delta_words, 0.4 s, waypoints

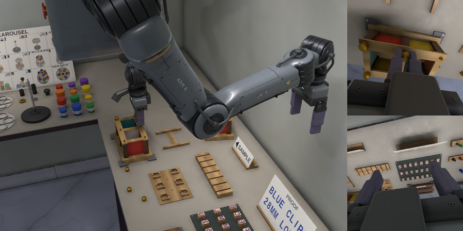R 352 667 1005, 0 100 0, 29 0 -96, 94. L -158 919 1400, 0 100 0, 29 0 -96, 15. Base. Camera 1035, -1 54 84, 100 3 0

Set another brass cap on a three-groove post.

R right 0 L down 3 close 15 B500500500
